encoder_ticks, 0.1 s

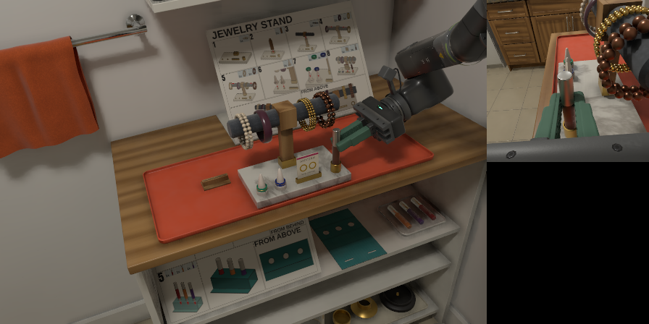R joints -14 37 82 67 92 58, 437 278 94, -44 84 -32, 89 46 0, 14. Torso joints 253. Base. Camera -316 321 569, 81 18 -56, 15 -98 -11
1891,2468,2980,2810,3097,2711,14,253,0,0,2048

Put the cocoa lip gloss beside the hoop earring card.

1891,2473,2982,2809,3094,2705,8,253,0,0,2048
